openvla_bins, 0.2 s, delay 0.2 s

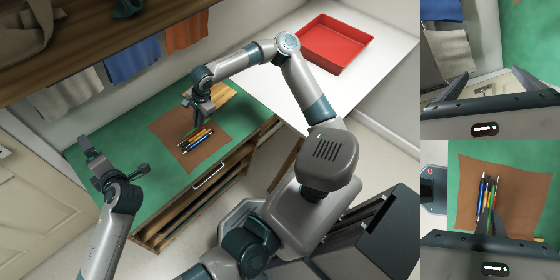R -53 -61 1016, -10 59 80, -67 -63 38, 12. L -360 47 735, -61 -35 71, 28 74 61, 128. Base. Camera 903, 0 -52 -85

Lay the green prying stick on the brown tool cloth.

126 137 133 128 128 128 19 128 128 128 128 128 128 255 128 128 128
